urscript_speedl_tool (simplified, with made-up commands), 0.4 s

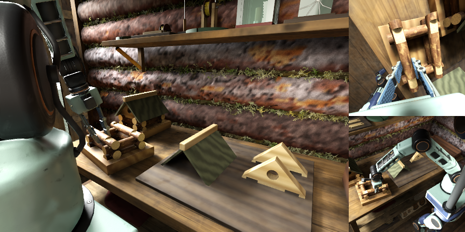R -288 282 683, 20 96 20, 67 -28 68, 33. Base. Camera 391, 0 29 96, 100 1 0

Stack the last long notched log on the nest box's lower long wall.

speedl(in_tool([0.001, -0.003, 0.011, 0.00, 0.02, 0.00]), a=5)
rq_move(255)
set_base([0.000, 0.000, 0.000])
